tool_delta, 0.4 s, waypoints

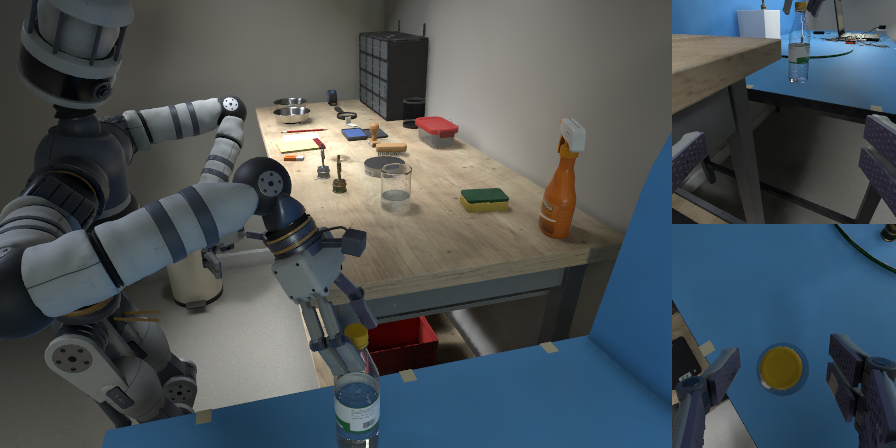R 14 398 451, 47 87 -18, -37 1 -93, 75. L -204 499 820, 59 21 -78, -80 1 -60, 120. Camera 1352, -1 45 89, 100 3 0

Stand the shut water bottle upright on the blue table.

R502500470 L500500500
